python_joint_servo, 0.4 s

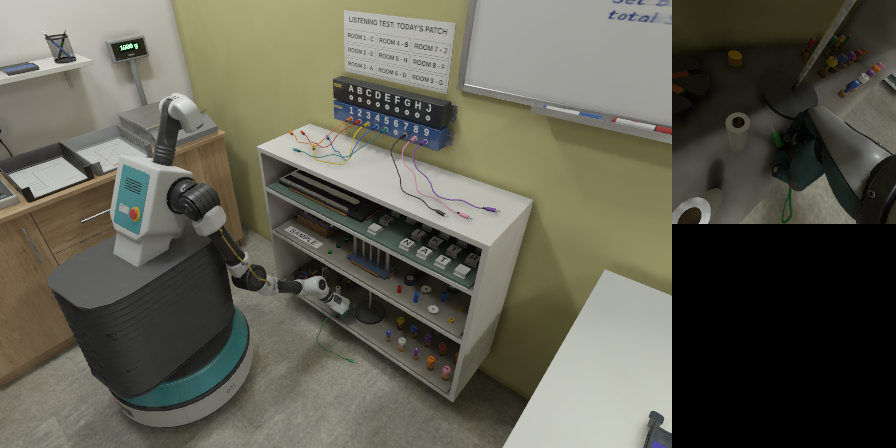R joints 34 17 47 -18 -31 89, 506 -460 168, 17 16 -97, 36 -93 -9, 8, tips 18 31 106, 18 64 108, 6 44 74, -10 40 66, -21 39 59. Torso joints 13. Base. Camera -536 -1176 1549, 67 46 -58, 55 -83 -3
arm.servo_j([0.599, 0.300, 0.818, -0.315, -0.541, 1.554])
arm.gripper.move(0.008)
arm.move_thumb(0.018, 0.031, 0.106)
arm.move_index(0.018, 0.064, 0.108)
arm.move_middle(0.006, 0.044, 0.074)
arm.move_ring(-0.010, 0.040, 0.066)
arm.move_little(-0.021, 0.039, 0.059)
torso.move(0.013)
base.move(0.000, 0.000, 0.000)

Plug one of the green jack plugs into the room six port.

arm.servo_j([0.623, 0.261, 0.743, -0.555, -0.586, 2.043])
arm.move_index(0.017, 0.063, 0.108)
arm.move_ring(-0.010, 0.040, 0.065)
